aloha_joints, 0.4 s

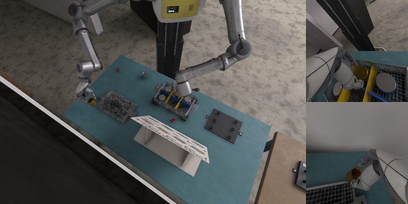R joints -15 72 -20 104 29 -51 113, 450 -624 941, 22 29 -93, 34 -92 -21, 23, tips 14 23 134, 16 77 135, 7 48 68, -11 45 61. L joints 58 17 -80 86 97 -83 -98, 441 -33 904, 1 1 -100, 99 10 1, 32, tips 13 -17 134, 17 -83 135, 7 -47 73, -11 -44 66. Torso joints 922. Base. Camera 1017 -243 1843, -49 3 -87, 11 99 -3
[1.020, 0.297, -1.392, 1.499, 1.688, -1.456, -1.716, 0.31, 0.013, -0.017, 0.134, 0.017, -0.083, 0.135, 0.007, -0.047, 0.073, -0.011, -0.044, 0.066, -0.257, 1.252, -0.344, 1.822, 0.509, -0.887, 1.976, 0.22, 0.014, 0.023, 0.134, 0.016, 0.077, 0.135, 0.007, 0.048, 0.068, -0.011, 0.045, 0.061, 0.922, 0.000, 0.000, 0.000]

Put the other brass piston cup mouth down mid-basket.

[1.023, 0.360, -1.283, 1.605, 1.774, -1.431, -1.690, 0.35, 0.013, -0.015, 0.134, 0.016, -0.086, 0.135, 0.007, -0.047, 0.079, -0.011, -0.043, 0.070, -0.488, 1.194, -0.220, 1.984, 0.524, -0.487, 1.955, 0.08, 0.017, 0.058, 0.122, 0.022, 0.041, 0.122, 0.007, 0.047, 0.068, -0.011, 0.046, 0.060, 0.923, 0.000, 0.000, -0.001]
